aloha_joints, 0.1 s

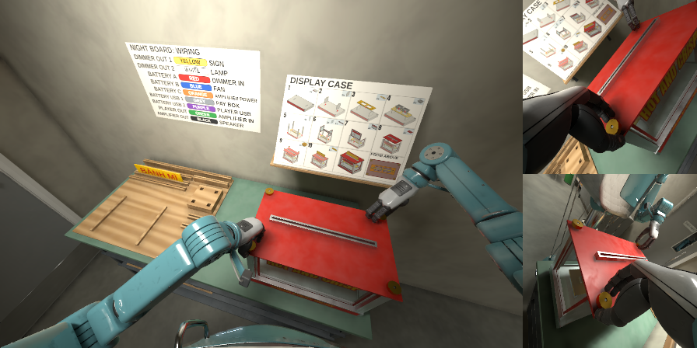R joints 45 43 -31 58 86 -104 -108, 428 -381 289, 0 0 -100, -35 94 0, 37, tips 15 21 124, 21 73 125, 4 73 125. L joints 16 19 -49 127 11 -87 25, 329 28 291, 0 0 -100, -84 55 0, 37, tips 15 -21 125, 21 -73 125, 4 -73 125. Torso joints 564. Base. Head 0 45. Camera 96 0 804, 71 0 -70, 0 -100 0
[0.284, 0.325, -0.863, 2.216, 0.187, -1.518, 0.440, 0.39, 0.015, -0.021, 0.125, 0.021, -0.073, 0.125, 0.004, -0.073, 0.125, 0.779, 0.759, -0.537, 1.014, 1.505, -1.823, -1.889, 0.38, 0.015, 0.021, 0.124, 0.021, 0.073, 0.125, 0.004, 0.073, 0.125, 0.564, 0.000, 0.000, 0.000, 0.001, 0.780]

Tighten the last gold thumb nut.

[0.284, 0.325, -0.863, 2.216, 0.188, -1.519, 0.440, 0.27, 0.015, -0.027, 0.124, 0.021, -0.068, 0.125, 0.004, -0.068, 0.125, 0.779, 0.760, -0.537, 1.015, 1.505, -1.823, -1.888, 0.28, 0.015, 0.027, 0.124, 0.021, 0.069, 0.125, 0.004, 0.068, 0.125, 0.564, 0.000, 0.000, 0.000, 0.003, 0.779]
